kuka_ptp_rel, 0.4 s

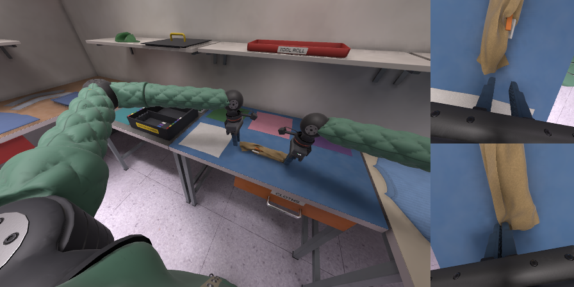R joints 87 42 -94 116 87 -78 -16, 676 -83 777, 0 14 -99, 100 0 0, 2. L joints 91 51 -95 118 93 -76 -24, 680 162 812, 0 -18 -98, -100 0 0, 26. Torso joints 503. Base. Camera 139 36 1271, 69 31 -65, 41 -91 0

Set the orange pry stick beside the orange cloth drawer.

R: GRIP(0.0)
L: PTP_REL {A1 0.44, A2 -1.63, A3 0.98, A4 2.83, A5 -1.40, A6 0.51, A7 12.90}
